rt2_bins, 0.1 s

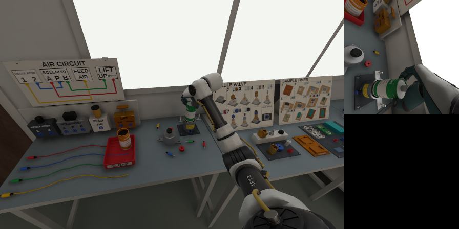R 570 -500 191, 15 -37 -92, 94 35 1, 49, tips 16 13 124, 24 77 125, 7 77 125, -10 43 56, -22 42 51. Base. Head -33 35. Camera 97 -54 624, 65 -44 -62, -54 -84 3

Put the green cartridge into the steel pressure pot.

0 128 128 124 128 128 128 164 128 128 128 128 128 128 128 128 128 128 128 128 128 128 128 128 128 128 128 128
